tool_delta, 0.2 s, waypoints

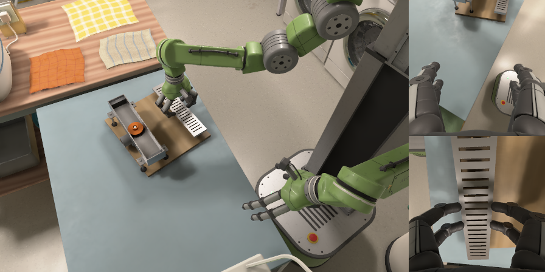R -97 883 724, -1 100 0, -81 -1 -59, 46, tips 18 -32 132, 18 30 131, -18 30 131, -18 -31 131. L 158 754 349, -49 80 36, 64 4 77, 126, tips 18 74 147, 18 -74 147, -18 -74 147, -18 74 147. Base. Camera 916, 0 82 57, 100 0 0

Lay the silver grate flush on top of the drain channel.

R500501467500500500485t500508497i500485494m500485494r500516494 L500500500500500500500 B500500500
